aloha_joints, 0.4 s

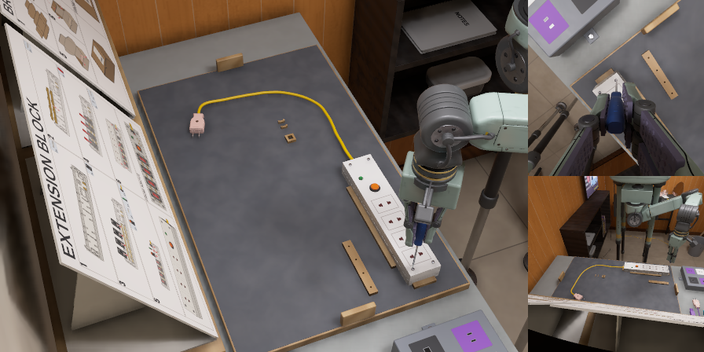R joints -99 111 75 115 66 95 -76, 556 251 159, 0 3 -100, 83 -55 -1, 14. Torso joints 606. Base. Camera 972 861 1124, -17 -63 -76, -96 28 -2
[-1.729, 1.941, 1.304, 2.000, 1.151, 1.650, -1.319, 0.11, 0.606, 0.000, 0.000, 0.000]

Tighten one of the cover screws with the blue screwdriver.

[-1.714, 1.927, 1.310, 1.994, 1.159, 1.667, -1.831, 0.04, 0.607, 0.000, 0.000, 0.000]
